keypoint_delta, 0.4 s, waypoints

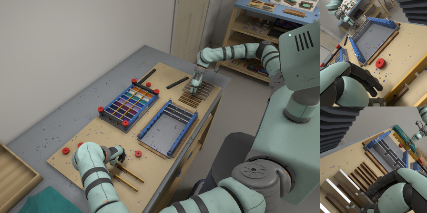R 226 748 803, 0 100 0, -53 0 -85, 10, tips 13 28 105, 20 51 105, 5 51 105. L -127 728 369, 0 100 0, -54 0 -84, 11, tips 12 -27 105, 20 -51 105, 6 -51 105. Base. Camera 784, 4 73 68, 100 -5 0

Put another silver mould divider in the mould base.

R500500500495500491506500508t500507500i500494500m500495500 L500500500497500496502500504t500500500i500500500m500500500 B500500500
